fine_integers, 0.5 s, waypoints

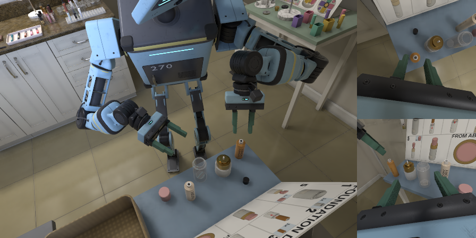R 502 -25 115, 58 77 -26, 81 -58 7, 78. L 504 191 139, 45 -9 -89, -19 -98 0, 36. Base. Camera 943 1 708, -68 -1 -74, 10 99 -11
50194,-2473,11542,-18918,-10352,-15029,7800,50405,19090,13906,29970,-2882,7252,3615,0,0,0

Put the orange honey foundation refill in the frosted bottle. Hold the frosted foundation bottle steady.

52672,-1334,5838,-19874,-9153,-14875,7800,50420,19169,13769,29993,-2896,7230,3615,10,-14,1
